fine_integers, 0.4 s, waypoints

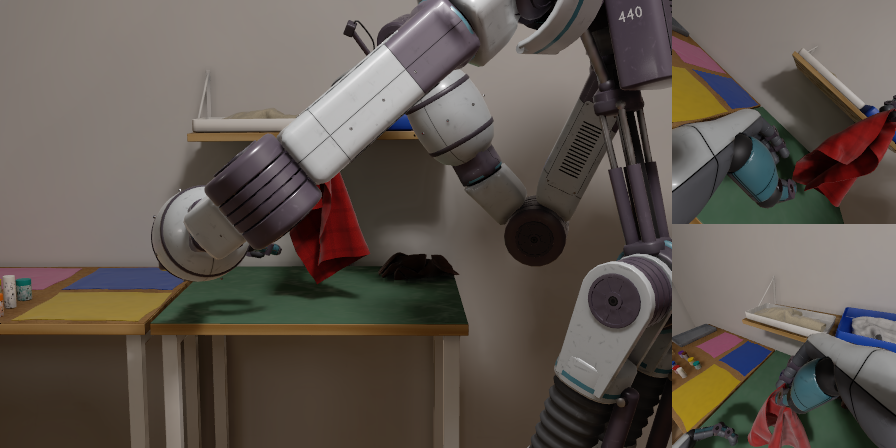R 593 27 1108, 29 44 -85, 83 -55 0, 0, tips 22 50 154, 30 70 155, 6 64 156. L 604 179 897, -22 -94 -27, -97 23 0, 38, tips 21 -29 153, 30 -87 154, 6 -87 154. Base. Camera -784 1398 1202, 69 -71 -14, -72 -70 -1
59254,2729,110775,-24674,-13215,-7032,0,2193,4965,15395,2950,7000,15523,591,6374,15573,60445,17938,89677,12114,-15331,9189,3766,2123,-2915,15295,2987,-8721,15450,569,-8721,15450,0,0,0

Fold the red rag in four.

59268,2737,110767,-24690,-13215,-7032,0,2339,7095,14605,2971,5701,15066,627,5621,15126,57864,13991,88555,13698,-14088,10613,3784,2138,-2890,15297,2983,-8724,15447,573,-8724,15446,12,-15,1
